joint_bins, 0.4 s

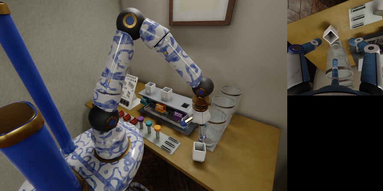R joints 6 25 -48 123 39 42 -119, 343 -268 211, 13 2 -99, 77 62 11, 79, tips 0 -47 146, 41 23 147, -41 24 147. Torso joints 580. Base. Camera -167 -394 716, 65 55 -52, 60 -79 -8

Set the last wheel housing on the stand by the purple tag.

157 167 155 126 192 104 120 142 128 128 128 128 128 128 128 128 128 128 128 128 128
